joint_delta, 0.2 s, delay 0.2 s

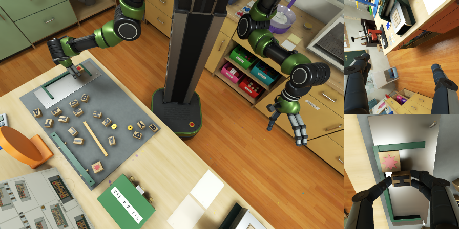R joints 85 9 63 -38 -52 -112, 64 -671 46, 0 3 -100, 71 70 2, 35, tips 0 -27 145, 12 25 147, -12 25 146. L joints 10 -12 124 0 -100 -1, 495 294 302, 77 14 -62, -61 -9 -78, 126, tips 0 75 145, 12 -74 147, -12 -74 147. Torso joints 816. Base. Camera 679 -203 869, -41 10 -91, 2 99 10

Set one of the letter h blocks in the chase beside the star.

R503506472490520515485t500510497i500492498m500492498 Li500500500m500500500 B500500500
